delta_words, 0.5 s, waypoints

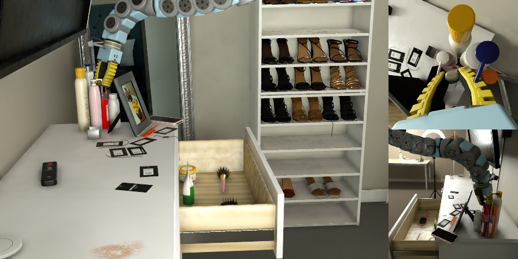R -347 346 1881, -28 93 -25, -69 -1 72, 21. Base. Camera 708, -1 27 96, 100 2 0

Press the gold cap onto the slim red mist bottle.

R right 2 up 27 away 2 cw 3 tipright 1 close 17 B500500500
